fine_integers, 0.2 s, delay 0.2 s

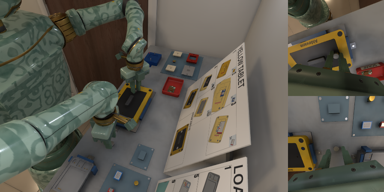R 435 -58 39, -1 0 -100, 14 -99 0, 34. L 428 206 42, -2 -1 -100, 57 82 -1, 17. Camera 646 -330 565, -23 68 -70, 95 31 -1
43513,-5811,3946,-31325,-2200,119,3387,42842,20591,4217,-9338,-29857,162,1687

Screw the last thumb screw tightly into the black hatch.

43531,-5815,3924,-31325,-2201,125,3387,43008,20565,4262,-22541,-21822,267,864
